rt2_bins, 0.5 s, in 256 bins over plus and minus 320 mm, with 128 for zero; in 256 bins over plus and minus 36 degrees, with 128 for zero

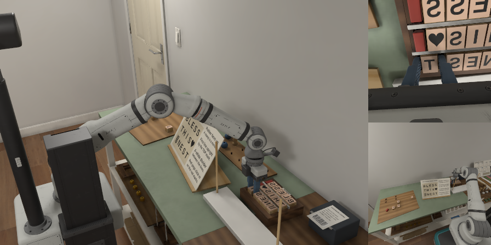R -207 -628 52, 0 1 -100, -100 4 0, 31. Base. Camera -1207 73 978, 82 -35 -46, -42 -91 -5

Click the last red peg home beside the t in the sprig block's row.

0 145 120 149 128 128 140 183 128 128 128
